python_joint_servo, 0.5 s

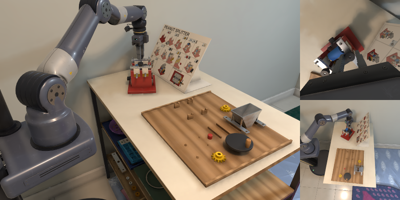R joints -24 64 33 1 83 -96, 648 266 1003, 0 1 -100, 86 51 0, 35. Torso joints 550. Base. Camera -72 -686 1423, 54 67 -51, 76 -65 -3
arm.servo_j([-0.420, 1.110, 0.571, 0.010, 1.456, -1.683])
arm.gripper.move(0.035)
torso.move(0.550)
base.move(0.000, 0.000, 0.000)

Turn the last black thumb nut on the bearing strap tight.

arm.servo_j([-0.422, 1.107, 0.576, 0.007, 1.452, -2.135])
arm.gripper.move(0.000)
